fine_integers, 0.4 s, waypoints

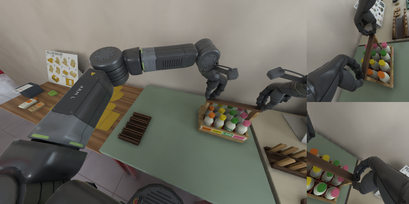R 543 -289 196, 0 0 -100, 100 -10 0, 22, tips 14 29 124, 23 65 125, 7 65 125, -9 40 61, -21 39 56. L 540 -89 197, -1 1 -100, -67 74 1, 21, tips 15 -29 125, 24 -65 126, 6 -65 125, -10 -40 62, -21 -39 56. Base. Camera 102 28 513, 67 27 -69, 35 -94 -2
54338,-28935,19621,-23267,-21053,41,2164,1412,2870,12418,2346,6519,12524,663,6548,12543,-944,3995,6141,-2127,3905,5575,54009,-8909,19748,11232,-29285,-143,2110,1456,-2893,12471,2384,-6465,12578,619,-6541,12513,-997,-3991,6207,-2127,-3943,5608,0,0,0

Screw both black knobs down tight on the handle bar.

54485,-28936,19725,-29356,-11250,-6,666,1572,3467,12278,2288,6202,12450,652,6247,12447,-997,4047,5988,-2133,4029,5344,54115,-8923,19825,-58,-31406,-34,622,1412,-3631,12280,2319,-6011,12470,625,-6323,12484,-996,-4089,5957,-2135,-4045,5370,-3,-5,-1
